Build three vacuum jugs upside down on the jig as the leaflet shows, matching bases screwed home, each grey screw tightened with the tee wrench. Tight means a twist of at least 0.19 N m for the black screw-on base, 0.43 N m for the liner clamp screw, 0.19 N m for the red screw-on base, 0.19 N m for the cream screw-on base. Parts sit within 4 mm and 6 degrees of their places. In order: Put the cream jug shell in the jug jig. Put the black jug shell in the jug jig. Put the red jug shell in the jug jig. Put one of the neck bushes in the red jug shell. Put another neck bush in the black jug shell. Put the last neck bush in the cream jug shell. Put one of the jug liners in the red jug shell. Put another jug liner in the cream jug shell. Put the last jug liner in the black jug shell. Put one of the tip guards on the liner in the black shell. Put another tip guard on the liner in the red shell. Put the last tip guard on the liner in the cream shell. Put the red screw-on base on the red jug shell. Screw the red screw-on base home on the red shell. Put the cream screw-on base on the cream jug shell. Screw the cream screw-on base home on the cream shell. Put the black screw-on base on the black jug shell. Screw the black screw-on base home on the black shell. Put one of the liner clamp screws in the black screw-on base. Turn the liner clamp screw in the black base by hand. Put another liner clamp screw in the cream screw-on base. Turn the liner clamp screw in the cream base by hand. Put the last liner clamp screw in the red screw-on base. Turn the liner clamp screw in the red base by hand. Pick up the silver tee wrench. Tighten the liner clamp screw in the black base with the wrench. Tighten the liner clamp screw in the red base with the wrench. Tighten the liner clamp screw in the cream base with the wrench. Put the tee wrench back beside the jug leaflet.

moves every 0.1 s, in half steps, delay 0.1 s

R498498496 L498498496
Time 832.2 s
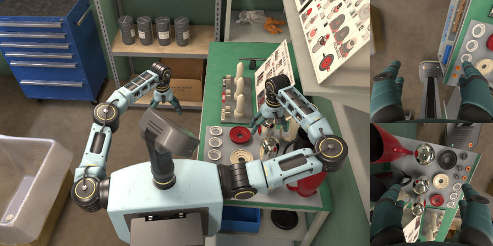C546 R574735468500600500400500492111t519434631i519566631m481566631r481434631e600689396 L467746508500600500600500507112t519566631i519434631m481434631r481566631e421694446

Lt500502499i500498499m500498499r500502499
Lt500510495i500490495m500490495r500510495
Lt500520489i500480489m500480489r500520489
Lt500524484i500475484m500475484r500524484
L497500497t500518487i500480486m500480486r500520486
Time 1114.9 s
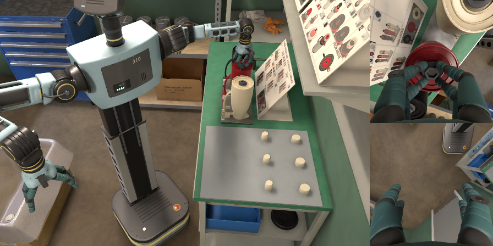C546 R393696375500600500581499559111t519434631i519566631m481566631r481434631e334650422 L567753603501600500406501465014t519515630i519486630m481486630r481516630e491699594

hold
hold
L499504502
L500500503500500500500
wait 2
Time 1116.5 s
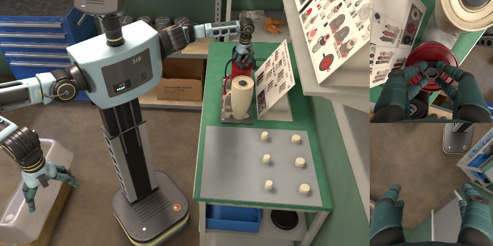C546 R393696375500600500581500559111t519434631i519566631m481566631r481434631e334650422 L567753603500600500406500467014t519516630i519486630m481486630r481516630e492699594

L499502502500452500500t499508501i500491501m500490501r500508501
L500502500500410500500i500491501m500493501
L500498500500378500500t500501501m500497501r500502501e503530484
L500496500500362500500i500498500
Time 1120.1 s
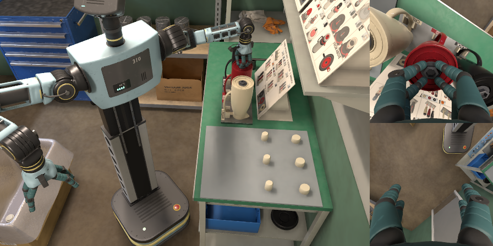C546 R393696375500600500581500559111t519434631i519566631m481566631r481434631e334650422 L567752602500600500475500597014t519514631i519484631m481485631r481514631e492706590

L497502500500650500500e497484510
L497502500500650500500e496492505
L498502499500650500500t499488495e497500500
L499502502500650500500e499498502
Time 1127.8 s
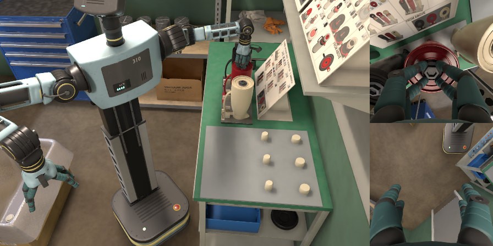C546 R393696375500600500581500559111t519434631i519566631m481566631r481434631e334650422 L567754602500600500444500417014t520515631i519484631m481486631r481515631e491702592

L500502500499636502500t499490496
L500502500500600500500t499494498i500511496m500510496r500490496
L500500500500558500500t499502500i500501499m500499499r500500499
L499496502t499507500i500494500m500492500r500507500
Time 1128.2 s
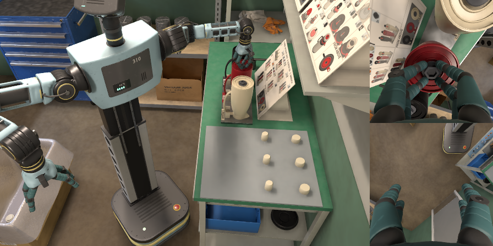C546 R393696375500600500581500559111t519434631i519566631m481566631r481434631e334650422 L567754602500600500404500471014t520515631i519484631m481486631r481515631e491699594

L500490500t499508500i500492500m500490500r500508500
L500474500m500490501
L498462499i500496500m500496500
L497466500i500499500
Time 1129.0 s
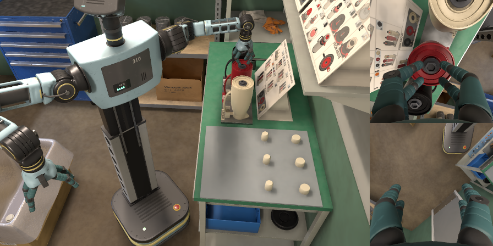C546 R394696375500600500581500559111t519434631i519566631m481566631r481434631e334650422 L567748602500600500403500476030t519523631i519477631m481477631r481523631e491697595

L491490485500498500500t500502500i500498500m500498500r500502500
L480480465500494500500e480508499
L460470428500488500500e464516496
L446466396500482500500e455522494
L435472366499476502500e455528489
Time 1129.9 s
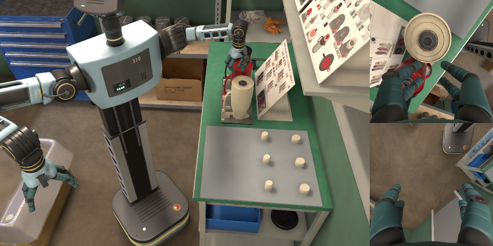C546 R393696375500600500581500559111t519434631i519566631m481566631r481434631e334650422 L555742575501600501408501461034t519525631i519475631m481475631r481525631e482702593

L455494328496470502500
L464494327496470502500e572516482
L473494325497470500500e603500482
L485492324497470500500e637476478
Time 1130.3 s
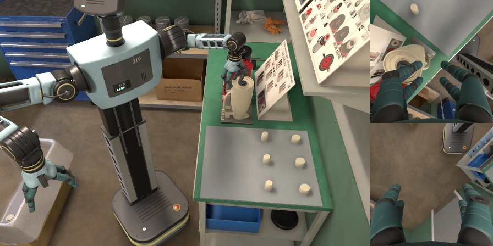C546 R393696375500600500581500559111t519434631i519566631m481566631r481434631e334650422 L547741548501600501416501446034t519525631i519475631m481475631r481525631e488707590

L493494323497470500500e663454466
L500494324496470502500e680432446
L505496330496470502500
L511496361496476502500
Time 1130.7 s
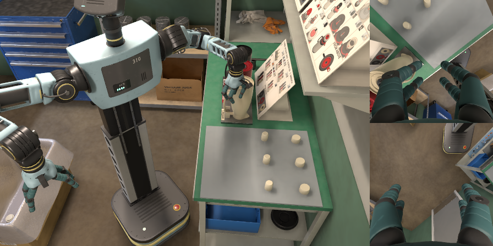C546 R393696375500600500581500559111t519434631i519566631m481566631r481434631e334650422 L546740519501600501426501433034t519525631i519475631m481475631r481525631e512701585

L513496396497480500500
L514496421497486500500
L512498432497488500500
L517498439497488500500e569308420
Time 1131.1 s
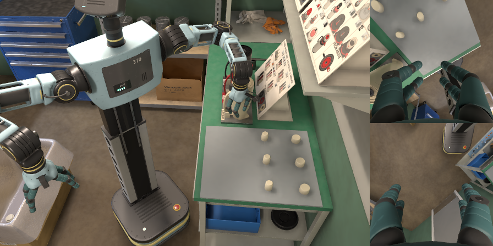C546 R394696374500600500581500559111t519434631i519566631m481566631r481434631e334650422 L548740499500600501434501425034t519525631i519475631m481475631r481525631e534687573

L526496428498482499500e557288384
L530496408498480499500e541322353
L522498401496482499500e525388363
L512500414494488501500
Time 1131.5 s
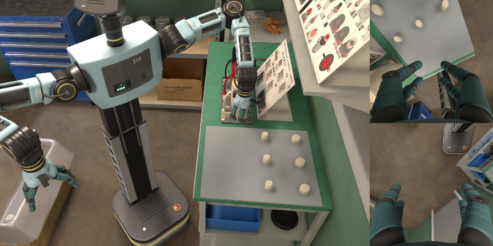C546 R394696375500600500581500559111t519434631i519566631m481566631r481434631e334650422 L551740488500600502440502420034t519525631i519475631m481475631r481525631e544656557

L505500447
hold
hold
hold
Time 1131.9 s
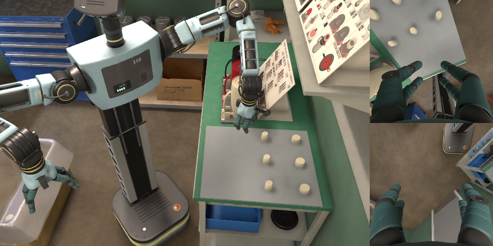C546 R394696374500600501581500559111t519434631i519566631m481566631r481434631e334650422 L553740476500600501444501417034t519525631i519475631m481475631r481525631e546649544

L500500500
L501500498
hold
B498501501
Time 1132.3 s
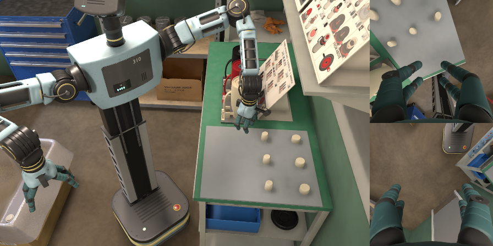C546 R394696375500600500581500559111t519434631i519566631m481566631r481434631e334650422 L553740476500600500444500417034t519525631i519475631m481475631r481525631e546649544

B492506506
B482514514
B472521522
B463528529
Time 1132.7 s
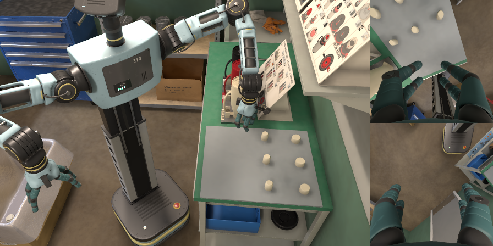C546 R396697376500600501580499560111t519434631i519566631m481566631r481434631e336650425 L553740481500600501446501416034t519525631i519475631m481475631r481525631e545649551

B455533534
B450536537
B449537539
B450537539
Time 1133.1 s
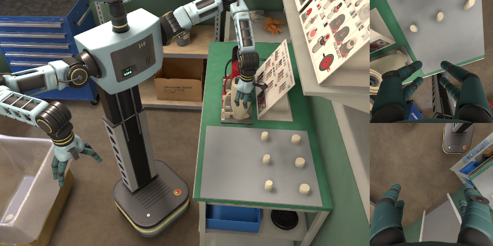C546 R410695400500600500574500568111t519434631i519566631m481566631r481434631e344650440 L556740519500600500454500411034t519525631i519475631m481475631r481525631e541649585

B452535536
B457531532
B465526527
B475519520
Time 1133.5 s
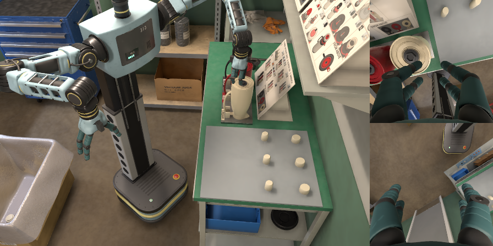C546 R421695424500600500566500575111t519434631i519566631m481566631r481434631e353650457 L555740558500600500464500407034t519525631i519475631m481475631r481525631e532649622

B485511512
B494506505
B498509504
B497519508
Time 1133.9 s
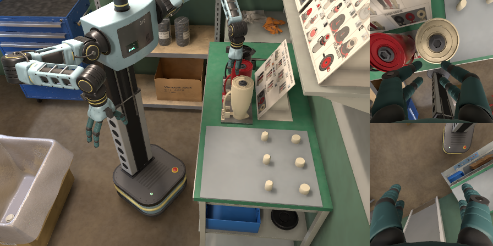C546 R425695434500600500563500578111t519434631i519566631m481566631r481434631e356650463 L552740574500600499468499405034t519525631i519475631m481475631r481525631e528648635

B494532515
B491543520
B489551523
B488556526
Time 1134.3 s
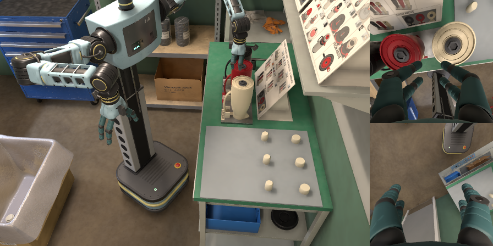C546 R436697442500600501560499580111t519434631i519566631m481566631r481434631e366650472 L558740587500600501472501404034t519525631i519475631m481475631r481525631e531649652

B487559527
B487559527
B488557526
B489552525
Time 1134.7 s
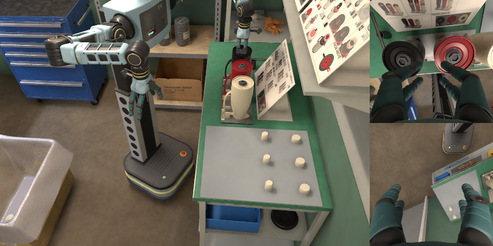C546 R458696469500600500553500585111t519434631i519566631m481566631r481434631e385650491 L568740623500600500479500402034t519525631i519475631m481475631r481525631e536649682

B490545521
B492535516
B495524511
B498512506
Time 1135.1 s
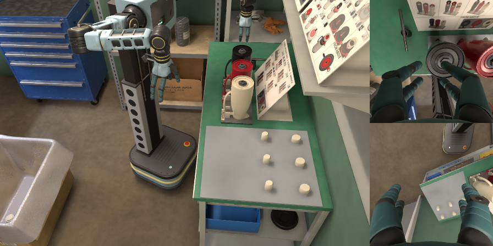C546 R474695491500600500548500588111t519434631i519566631m481566631r481434631e399650507 L574740651500600499486499401034t519525631i519475631m481475631r481525631e538649707

hold
hold
hold
hold
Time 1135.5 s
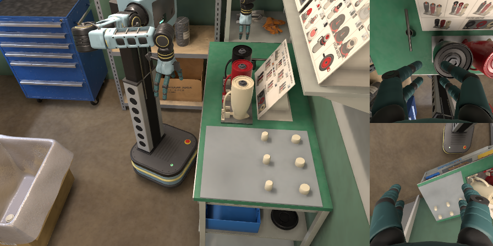C546 R476696492500600501547499588111t519434631i519566631m481566631r481434631e401650509 L574740653500600500487500401034t519525631i519475631m481475631r481525631e538648711

hold
hold
hold
hold
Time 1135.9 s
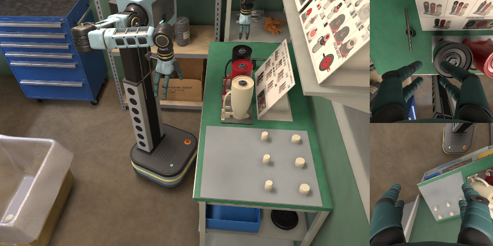C546 R476696493500600500547500588111t519434631i519566631m481566631r481434631e401650509 L574740654500600500487500401034t519525631i519475631m481475631r481525631e538649711

hold
hold
hold
hold
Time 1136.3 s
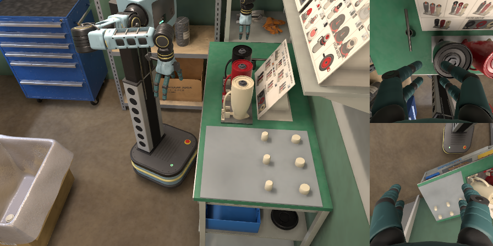C546 R476696492500600501547499588111t519434631i519566631m481566631r481434631e401650509 L574740653500600500487500401034t519525631i519475631m481475631r481525631e538649711

L499498504
L511494512500498497500
L534486531499496492500
L567476563498492483500
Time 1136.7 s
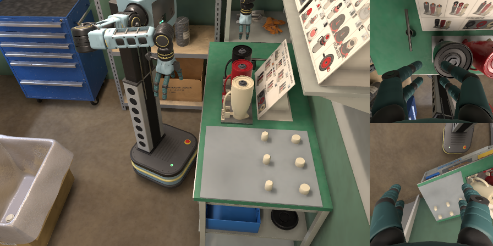C546 R476696493500600501547500588111t519434631i519566631m481566631r481434631e401650509 L575740654500600500487500401034t519525631i519475631m481475631r481525631e538649711

L596466600499488476500e462534559
L613464640501484470500e449558575
L615472672503480468500
L599494694504476473500
